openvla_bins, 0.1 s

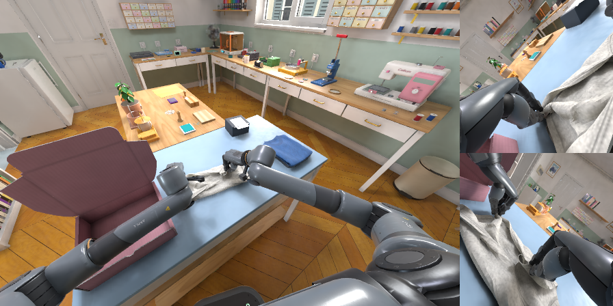R -9 72 697, -19 59 78, -71 -63 30, 0, tips 15 38 125, 24 50 125, 6 51 125, -13 48 121. L -218 119 674, -15 63 76, 30 76 -57, 0, tips 16 -39 124, 24 -52 126, 6 -48 124, -13 -48 121. Base. Head -14 43. Camera 579, 0 -73 -68

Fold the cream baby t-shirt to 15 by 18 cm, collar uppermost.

129 131 129 128 128 128 0 128 128 128 128 128 128 128 128 128 128 128 128 128 129 129 129 126 128 0 128 128 128 128 128 128 128 128 128 128 128 128 128 128 128 128 128
